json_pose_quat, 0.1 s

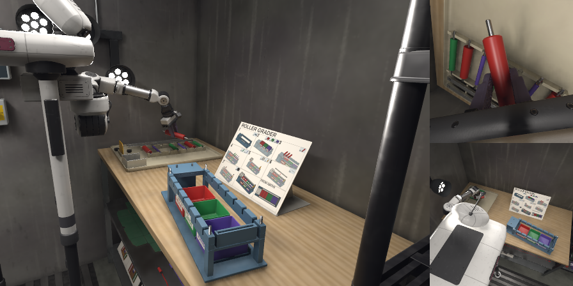R 719 304 140, 35 13 -93, -78 -51 -37, 29. Base. Camera 89 -1122 516, 52 81 -27, 85 -53 4
{"arm": {"position": [0.719, 0.304, 0.140], "rotation": [0.144, -0.861, 0.473, -0.123], "gripper": 0.029}, "base": [0.000, 0.000, 0.000]}

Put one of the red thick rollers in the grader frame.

{"arm": {"position": [0.721, 0.281, 0.149], "rotation": [0.188, -0.883, 0.409, -0.133], "gripper": 0.001}}
